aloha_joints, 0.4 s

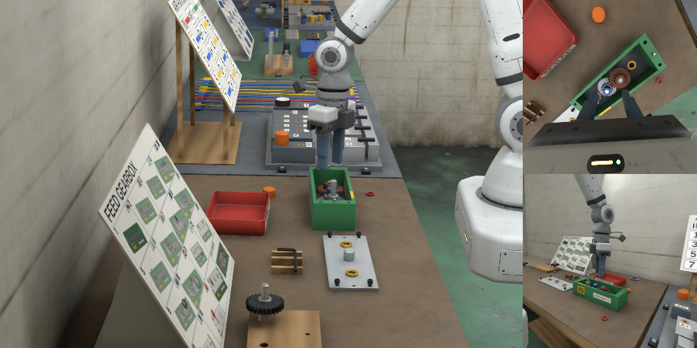R joints 10 14 130 1 36 22, 436 -63 113, 0 1 -100, -53 -85 -1, 44. Torso joints 525. Base. Camera 408 1660 672, 9 -94 -33, -99 -10 1
[0.170, 0.243, 2.271, 0.018, 0.626, 0.375, 0.40, 0.525, 0.000, 0.000, 0.000]

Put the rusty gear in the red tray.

[0.236, 0.323, 2.291, 0.003, 0.522, 0.373, 0.40, 0.525, 0.000, 0.000, 0.000]
